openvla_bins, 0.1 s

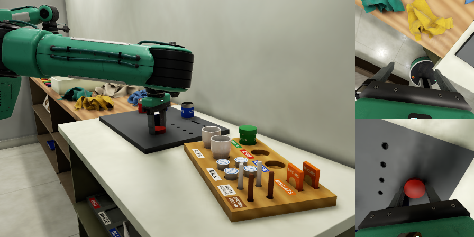R -73 36 1125, 3 96 28, -54 25 -81, 55. L -561 -258 1427, 2 96 28, 79 15 -60, 110. Base. Camera 378, -2 -96 -28

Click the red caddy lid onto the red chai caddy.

128 123 126 128 128 128 103 128 128 128 128 128 128 255 128 128 128
